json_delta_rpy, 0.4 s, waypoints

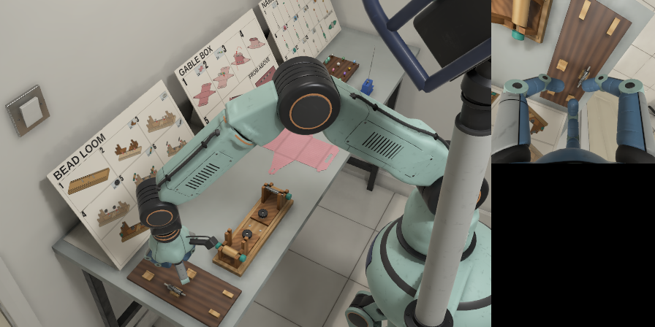R 428 328 93, -1 -11 -99, 8 99 -11, 31, tips 0 -23 133, 20 11 133, -20 12 133. Base. Camera -46 796 1070, 38 -60 -71, -85 -53 0

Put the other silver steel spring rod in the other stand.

{"arm": {"position": {"x": 5.3, "y": 28.9, "z": -45.8}, "rotation": {"roll": 5.6, "pitch": 0.0, "yaw": 5.5}, "grip": 0.21, "index": {"index_x": 0.1, "index_y": 0.0, "index_z": -0.1}, "middle": {"middle_x": 0.4, "middle_y": 0.5, "middle_z": -0.1}}, "base": {"forward": -0.2, "left": -0.2, "turn_left": 0.0}}
